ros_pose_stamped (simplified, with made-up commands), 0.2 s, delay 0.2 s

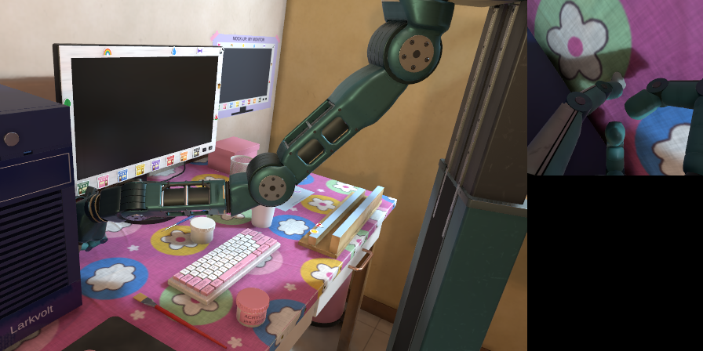R 702 134 19, 47 -1 -88, -88 1 -47, 10, tips 0 0 153, 17 10 113, -17 10 113. Base. Camera 188 798 548, 14 -92 -36, -98 -19 11
pose: {position: {x: 0.7016, y: 0.1344, z: 0.0193}, orientation: {x: -0.681, y: 0.691, z: -0.172, w: 0.170}}
gripper: {position: 0.0099}
thumb: {thumb_x: 0.0000, thumb_y: 0.0004, thumb_z: 0.1525}
index: {index_x: 0.0171, index_y: 0.0099, index_z: 0.1127}
middle: {middle_x: -0.0170, middle_y: 0.0098, middle_z: 0.1129}
base: {forward: 0.0000, left: 0.0000, turn_left: 0.000}

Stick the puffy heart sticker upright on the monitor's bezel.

pose: {position: {x: 0.6996, y: 0.1335, z: 0.0175}, orientation: {x: -0.681, y: 0.691, z: -0.174, w: 0.171}}
gripper: {position: 0.0100}
thumb: {thumb_x: 0.0000, thumb_y: 0.0003, thumb_z: 0.1526}
index: {index_x: 0.0170, index_y: 0.0102, index_z: 0.1126}
middle: {middle_x: -0.0171, middle_y: 0.0098, middle_z: 0.1128}
base: {forward: -0.0001, left: 0.0000, turn_left: 0.000}
